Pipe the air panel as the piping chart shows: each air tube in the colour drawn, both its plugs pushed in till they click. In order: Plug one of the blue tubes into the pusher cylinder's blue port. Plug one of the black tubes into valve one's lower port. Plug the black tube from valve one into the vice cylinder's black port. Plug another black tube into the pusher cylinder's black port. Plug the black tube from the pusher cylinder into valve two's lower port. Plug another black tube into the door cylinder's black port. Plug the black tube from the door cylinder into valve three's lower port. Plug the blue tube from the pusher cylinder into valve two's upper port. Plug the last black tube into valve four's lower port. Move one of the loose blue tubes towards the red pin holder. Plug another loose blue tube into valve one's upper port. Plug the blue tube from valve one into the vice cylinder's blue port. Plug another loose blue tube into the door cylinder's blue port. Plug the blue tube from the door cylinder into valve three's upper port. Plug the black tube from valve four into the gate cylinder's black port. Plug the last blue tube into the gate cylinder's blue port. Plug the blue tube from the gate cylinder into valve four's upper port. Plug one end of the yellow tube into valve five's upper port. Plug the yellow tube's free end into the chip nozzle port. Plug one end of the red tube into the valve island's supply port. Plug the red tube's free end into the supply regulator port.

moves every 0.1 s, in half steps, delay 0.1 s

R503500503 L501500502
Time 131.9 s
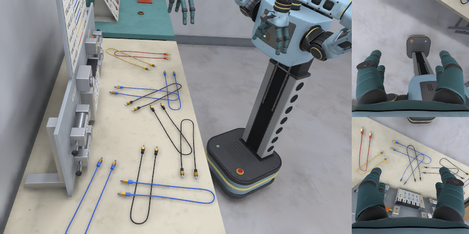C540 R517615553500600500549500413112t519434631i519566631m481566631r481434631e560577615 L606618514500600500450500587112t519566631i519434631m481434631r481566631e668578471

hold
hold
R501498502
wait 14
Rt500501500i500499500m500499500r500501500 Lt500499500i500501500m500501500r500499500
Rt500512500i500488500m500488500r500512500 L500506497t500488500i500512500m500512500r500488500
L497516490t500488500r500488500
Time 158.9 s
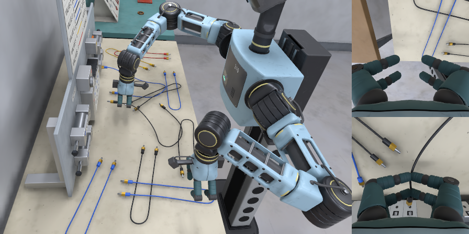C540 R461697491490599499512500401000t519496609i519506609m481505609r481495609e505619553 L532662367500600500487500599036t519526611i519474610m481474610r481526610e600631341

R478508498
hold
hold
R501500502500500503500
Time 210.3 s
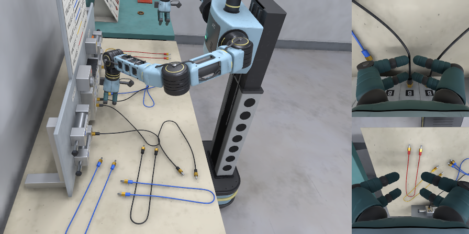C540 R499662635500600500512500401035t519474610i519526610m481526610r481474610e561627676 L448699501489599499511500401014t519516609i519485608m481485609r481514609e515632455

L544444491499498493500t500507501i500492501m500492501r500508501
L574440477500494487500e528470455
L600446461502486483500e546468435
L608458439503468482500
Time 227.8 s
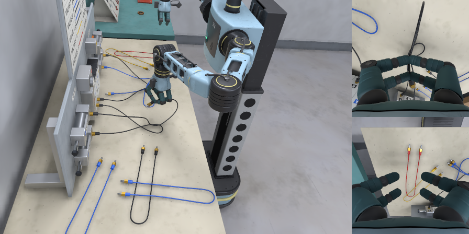C540 R499662635500600500512500401035t519474610i519526610m481526610r481474610e560628676 L497680488494600494560499420000t519504609i519493609m481495608r481504608e544621428

L426496618499564506500e381498575
L422500614501564504500e394500582
L412514601501558504500e410506583
L401532584502548506500e423512583
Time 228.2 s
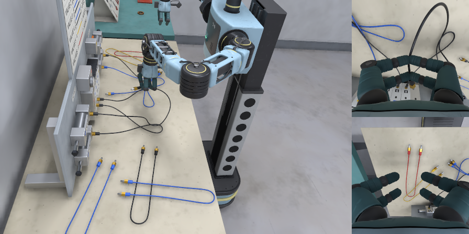C540 R499662635500600500512500401035t519474610i519526610m481526610r481474610e560628676 L483681507491600496526499404000t519504609i519493609m481495608r481504608e524621442

Re500490500 L392556551502532506500
L388574520501518504500
L399578499
L414572489
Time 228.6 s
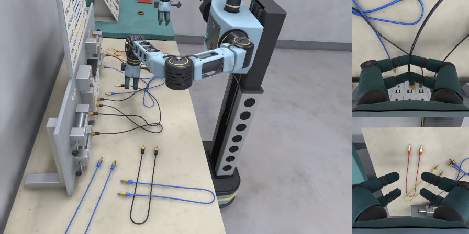C540 R499662635500600500512500401035t519474610i519526610m481526610r481474610e561627676 L466690514490599498512499401000t519504609i519493609m481495608r481504608e516624452

L437554489
L460536491
L479518493501500504500
L493508495
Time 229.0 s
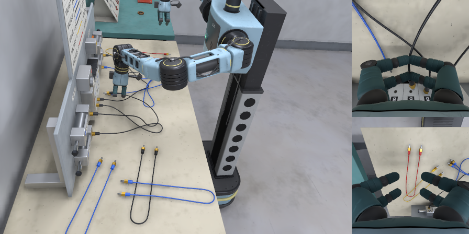C540 R499662635500600500512500401035t519474610i519526610m481526610r481474610e561627676 L455700513489599498512499401000t519504609i519493609m481495608r481504608e512629459

L499502496
hold
hold
hold
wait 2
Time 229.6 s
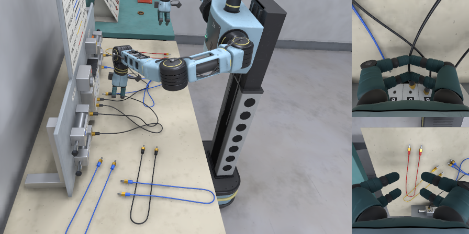C540 R499662635500600500512500401035t519474610i519526610m481526610r481474610e561627676 L455700513488599498512500401000t519504609i519493609m481495608r481504608e512630459

L502498496
hold
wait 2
L502498499502506496500
L498498501502512493500
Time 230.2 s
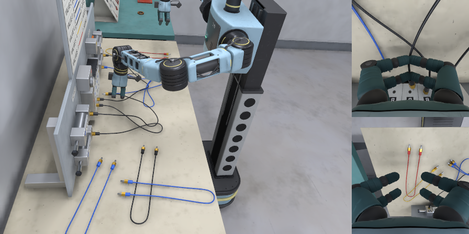C540 R499662635500600500512500401035t519474610i519526610m481526610r481474610e561627676 L455700512488599498512500401000t519504609i519493609m481495608r481504608e513630458

L493498501502516490500
L487498500500516490500
L485498497499512493500
L485498497500506497500
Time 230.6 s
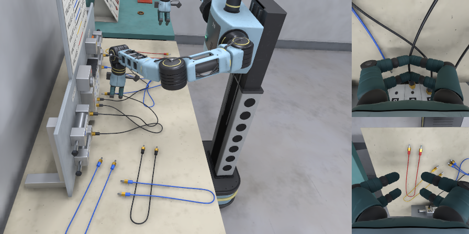C540 R499662635500600500512500401035t519474610i519526610m481526610r481474610e561627676 L453700512494600500503500400000t519504609i519493609m481495608r481504608e511630462

L485498497
L485498497
L485498494
L485498491
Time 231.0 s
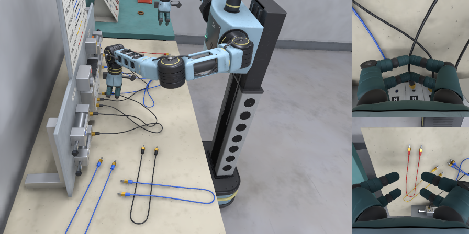C540 R500662635500600500512500401035t519474610i519526610m481526610r481474610e561627676 L450700512495600500501500400000t519504609i519493609m481495608r481504608e510630463

L491498492
Lt500487487i500520480m500518481r500482481
Lt500486486i500521478m500520479r500481479
hold
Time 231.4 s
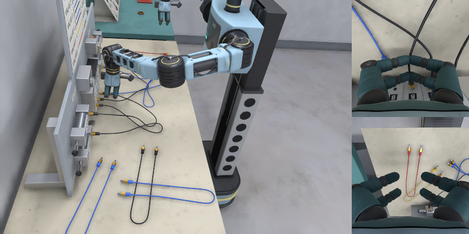C540 R500662635500600500512500401035t519474610i519526610m481526610r481474610e561627676 L449699511495600500501500400000t519504609i519493609m481495608r481504608e510630464

hold
hold
hold
hold
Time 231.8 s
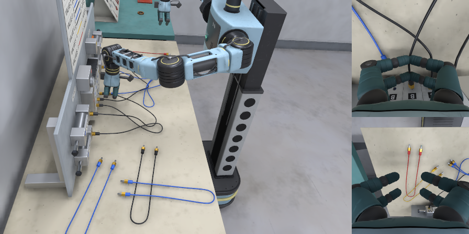C540 R499662635500600500512500401035t519474610i519526610m481526610r481474610e561627676 L448700511494600500501500400000t519504609i519493609m481495608r481504608e510630464

L493500498
L485500497
L479500496
L478498495
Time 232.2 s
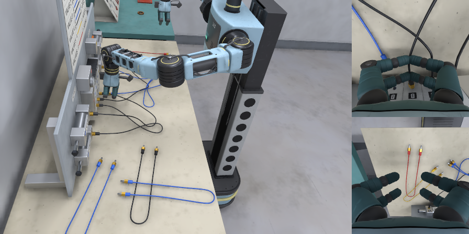C540 R500661635500600500512500401035t519474610i519526610m481526610r481474610e561627676 L447700511495600500501500400000t519504609i519493609m481495608r481504608e510631465

L475498494
L479500496
L481500495
L483500495
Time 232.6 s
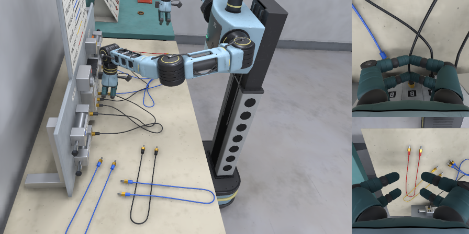C540 R501661635500600500512500401035t519474610i519526610m481526610r481474610e561627676 L446699511494600500501500400000t519504609i519493609m481495608r481504608e509631467

L492500496
L502500499
L510500500500500497500
L516500500
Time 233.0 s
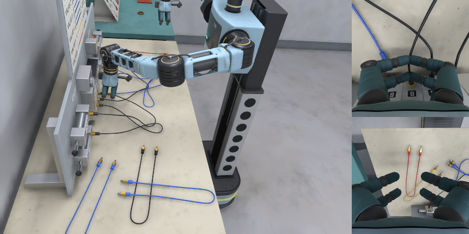C540 R500662635500600500512500401035t519474610i519526610m481526610r481474610e561627676 L446699511494600500501500400000t519504609i519493609m481495608r481504608e509631466

L516500500
hold
hold
hold
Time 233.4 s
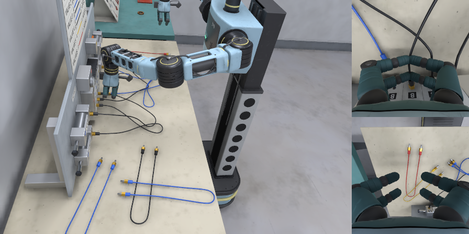C540 R499662635500600500512500401035t519474610i519526610m481526610r481474610e561627676 L447700511495600500501500400000t519504609i519493609m481495608r481504608e510631464

hold
L504500499
L503498500t500493491i500513486m500512487r500489487
L506490501t500509499i500497497m500495498r500506498
L511478501t500520502i500483502m500481502r500520502
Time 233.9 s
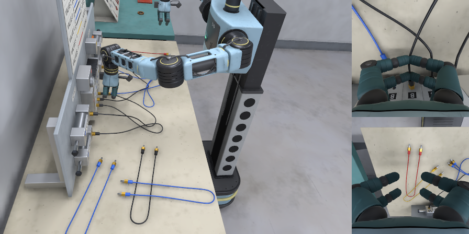C540 R499662635500600500512500401035t519474610i519526610m481526610r481474610e561627676 L447699511495600500501500400000t519505608i519493608m481494608r481505608e510631465

L524460504t500520503i500479503m500479503r500522503
L538444513499500498500t500515502i500484503m500483502r500518503e505468481
L561440531501498494500t500506501m500492501r500508501
L577446548500494490500t500502500i500498500m500498500r500502500
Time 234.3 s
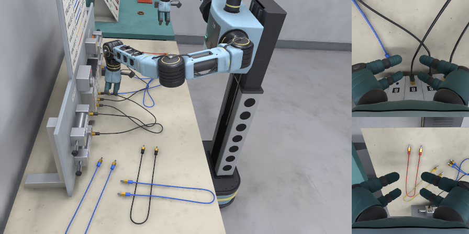C540 R500662635500600500512500401035t519474610i519526610m481526610r481474610e561628676 L452693513495600500501500400034t519525610i519475610m481475610r481525610e511626461

L572458573501478492500
L549472586499462493500
L497494577501458494500
L454514552500466497500
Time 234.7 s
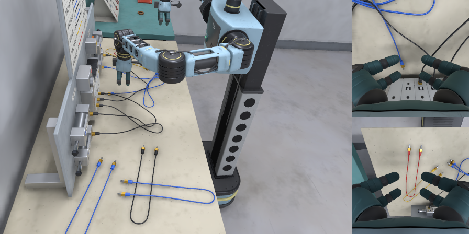C540 R500662635500600500512500401035t519474610i519526610m481526610r481474610e561628676 L462686525499600499516500401036t519526610i519474610m481474610r481526610e508625467

L446544523502480499500
L464564506e493526539
L488562497
L499546498
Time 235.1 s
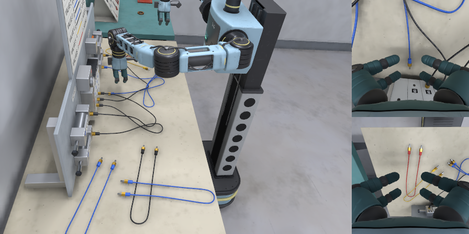C540 R499662635500600500512500401035t519474610i519526610m481526610r481474610e561627676 L454693530501600500528499404036t519526610i519474610m481474610r481526610e506629475

L503524497
hold
hold
L500500497
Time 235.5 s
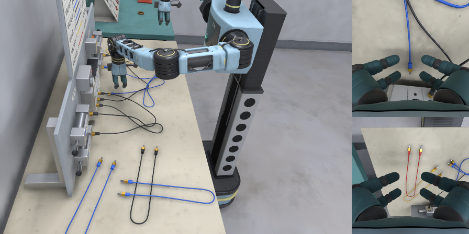C540 R499662635500600500512500401035t519474610i519526610m481526610r481474610e561627676 L454698530501600500527500404036t519526610i519474610m481474610r481526610e506630476

hold
hold
L504522499t500496499i500504499m500504499r500496499
L504546499501500502500
L504564499
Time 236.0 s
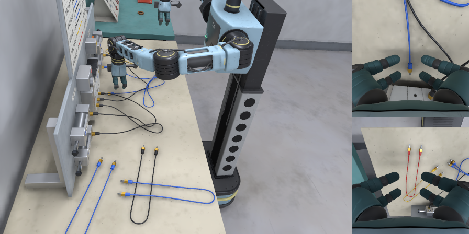C540 R500662635500600500512500401035t519474610i519526610m481526610r481474610e561627676 L454701530500600500527500404031t519523610i519477610m481476610r481524610e506632476

L503564500t500494499i500506499m500506499r500494499
L503550500
L503534500t500495500i500505500m500505500r500495500
Lt500495500i500505500m500505500r500495500
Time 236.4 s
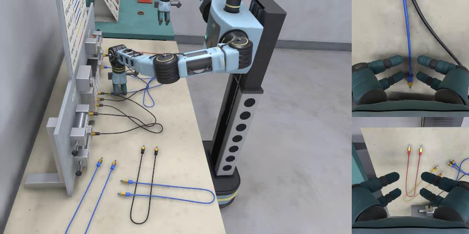C540 R499662635500600500512500401035t519474610i519526610m481526610r481474610e561627676 L454711530500600500527500404020t519517609i519482609m481482609r481518609e507637478

L503506497t500495500i500505500m500505500r500495500
L503504497t500495500i500505500m500505500r500495500
Lt500495500i500505500m500505500r500495500
Lt500496501i500504501m500504501r500496501
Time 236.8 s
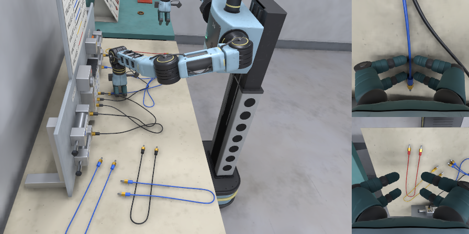C540 R500662635500600500512500401035t519474610i519526610m481526610r481474610e561627676 L454711530500600500527500404007t519511608i519488608m481488608r481512608e507637478

Lt500496501i500504501m500504501r500496501
Lt500496501i500504501m500504501r500496501
Lt500496500i500504500m500505500r500495500
Lt500495500i500505500m500505500r500495500
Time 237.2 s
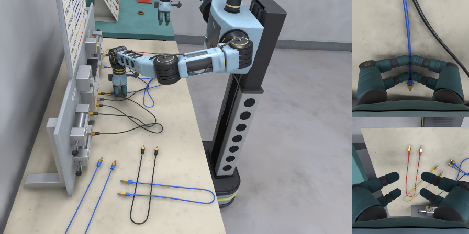C540 R500662635500600500512500401035t519474610i519526610m481526610r481474610e561627676 L454711530500600500527500404000t519506609i519492609m481492609r481508609e507637478

L502502499t500495500i500505500m500505500r500495500
L503494497t500498500i500501500m500501500r500499500
L503482497t500494494i500510492m500510492r500490492
L502454499t500488488i500518483m500518483r500482483
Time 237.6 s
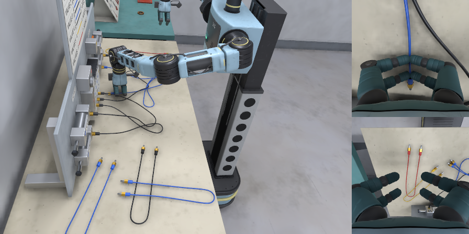C540 R499662635500600500512500401035t519474610i519526610m481526610r481474610e561627676 L454710530500600500527500404000t519505610i519492610m481493610r481507610e507637477

L504424499t500485484i500523476m500522476r500478476e494460487
L517396499e496444475
L532386495498500501500m500520478r500480478
L546408465498504504500m500520479r500480479
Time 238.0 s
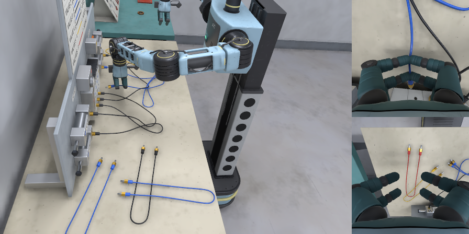C540 R500662635500600499512499401035t519474610i519526610m481526610r481474610e561627676 L456695530499600500527501404000t519505609i519493609m481495608r481505608e507629473

L552442427498512507500
L538472390496518511500
L515488372497522512500
L492498378497520512500
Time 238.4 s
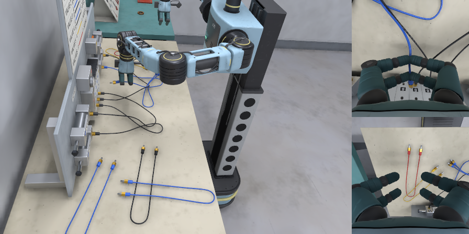C540 R500662635500600499512499401035t519474610i519526610m481526610r481474610e561627676 L462687515492600499519501402000t519505609i519493609m481495608r481505608e514624456

L477502401498516510500
L470506437e517494476
L469506468t500486487i500520480m500519481r500482481
L478504489t500488490i500517484m500516485r500484485
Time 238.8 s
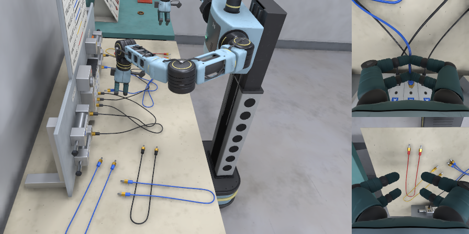C540 R500662635500600500512500401035t519474610i519526610m481526610r481474610e561627676 L458688502488599499512500401000t519505609i519493609m481495608r481505608e518624449

Lt500490492i500514488m500513489r500487489
Lt500492494i500512491m500510492r500490492
hold
Lm500511491
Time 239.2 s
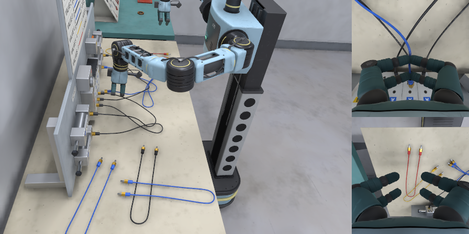C540 R499662635500600500512500401035t519474610i519526610m481526610r481474610e561627676 L456689502488599499512500401000t519505609i519493610m481494609r481505609e517624450

hold
hold
hold
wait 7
L496500501501500504500
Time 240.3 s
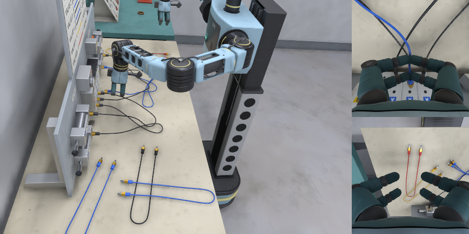C540 R499662635500600500512500401035t519474610i519526610m481526610r481474610e561627676 L456689502488599499512500401000t519505609i519493610m481494609r481505609e517624450

L487500503501500507500
L481500502
L479500499
L480500498
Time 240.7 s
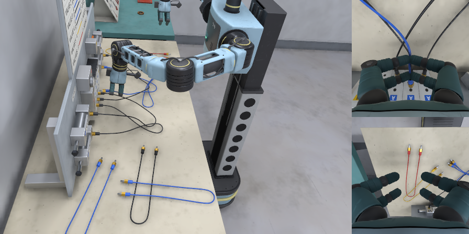C540 R500662635500600500512500401035t519474610i519526610m481526610r481474610e561627676 L454689502485599499512501401000t519505609i519493610m481494609r481505609e517624450

L482500497
L483498495
L487498493
L491498495
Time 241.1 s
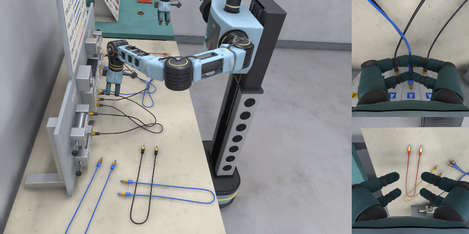C540 R500662635500600500512500401035t519474610i519526610m481526610r481474610e561627676 L450689502485599499512501401000t519505609i519493610m481494609r481505609e515625453

Lt500491493i500513489m500512490r500489490
Lt500490492i500515487m500514488r500487488
Lt500489490i500517484m500516485r500485486
Lt500487488i500519482m500518483r500483483
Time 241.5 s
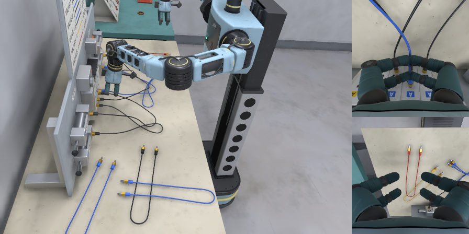C540 R500662635500600500512500401035t519474610i519526610m481526610r481474610e561627676 L449689501485599499512500401000t519505609i519493610m481494609r481505609e515625453

Lt500486487i500520479m500519480r500482481
Lt500485485i500522477m500520478r500480478
hold
L500500497
L492500496498500501500i500521477
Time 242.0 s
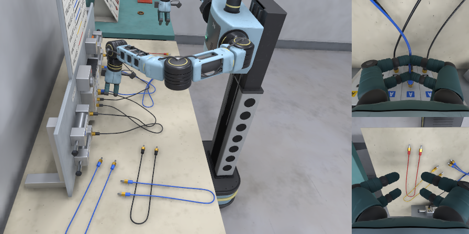C540 R500662635500600500512500401035t519474610i519526610m481526610r481474610e561627676 L449689501485599499512501401000t519505609i519493609m481495609r481504609e515625453

L483500495
L478500495
L475500494500500500500
L473502496r500481479
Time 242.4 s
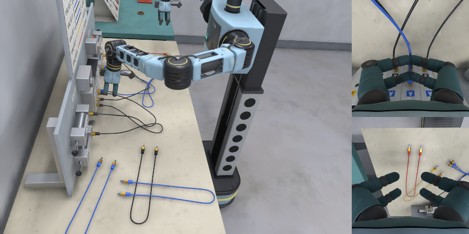C540 R500661635500600500512500401035t519474610i519526610m481526610r481474610e560627676 L447689501484599498512500401000t519505609i519493609m481495609r481504608e514625455

L478502495
L478500495
L481500495
L489500496
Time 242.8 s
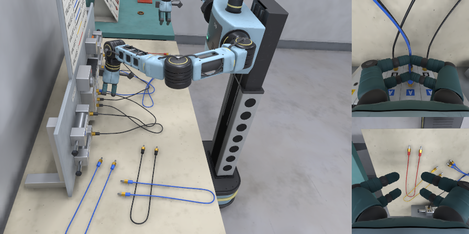C540 R501661635500600500512500401035t519474610i519526610m481526610r481474610e560627676 L447689501484599498512500401000t519505609i519493609m481495608r481504608e514625455

L497500497
L506500498
L513500500
L513500500
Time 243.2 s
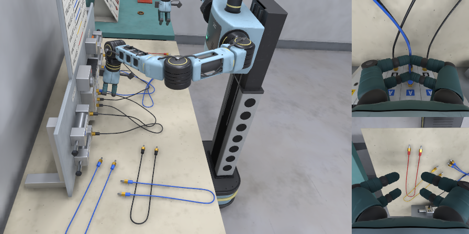C540 R500662635500600500512500401035t519474610i519526610m481526610r481474610e560627676 L447689501484599498512500401000t519505609i519493609m481495608r481504608e515625454

hold
Lt500486487i500520479m500519481r500482481
Lt500486486m500519480r500481480
Lt500485485i500521477m500520479r500481479
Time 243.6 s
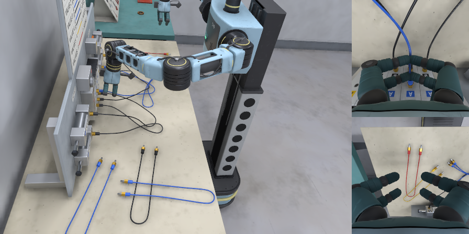C540 R499662635500600500512500401035t519474610i519526610m481526610r481474610e561627676 L448689501484599498512500401000t519505609i519493609m481495608r481504608e515625453

R503498497
R498498488500504500500 L502500499t500493491i500514485m500512487r500489487
R494500477502510499500 L499498498t500508499i500496497m500495498r500506498
R488504453502520499500 L502490499t500518501i500482501m500481502r500520502
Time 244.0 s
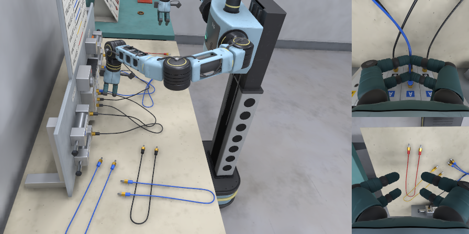C540 R499662634500600500510500400035t519474610i519526610m481526610r481474610e559627676 L448689501485599498512500401000t519507608i519493608m481494608r481506607e515625454

R485508430501530502500 L509478498t500518503i500479503m500478503r500522503
R482512401501542502500 L530462496500500497500t500515502i500484503m500482503r500519503
R482516381498550501500 L553450493501500494500t500507501m500492501r500508501e519472469
R483518367498556501500 L588450491502500486500i500498500m500498500r500502500
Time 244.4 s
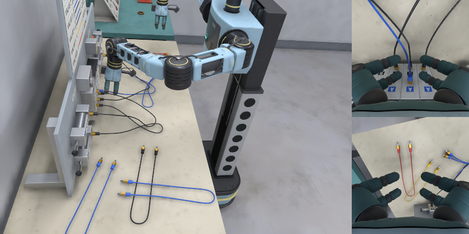C540 R496664619501600501488501401035t519474610i519526610m481526610r481474610e545620675 L452684501486599498512500401035t519526610i519475610m481474611r481526610e517623451

R485518363498558501500 L617458483501500482500
R490518362498560501500e367450440 L634466472502500480500
R490518362498560501500e370450425 L640470457502500480500
R488518361497560503500e378452408 L632468438502500483500
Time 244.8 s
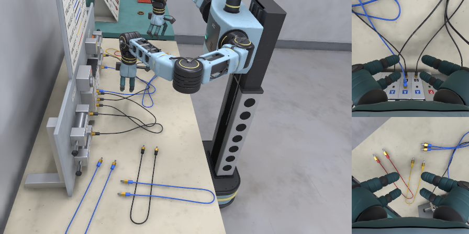C540 R493667596501600502454502411035t519474610i519526610m481526610r481474610e522612665 L472677497495600499512500401036t519526611i519474610m481474611r481526610e526620440

R487518362497558503500 L624466421502500486500
R484518362497558503500 L613466404
R482518363497558503500 L607466396
R482518363497560503500 L601464393
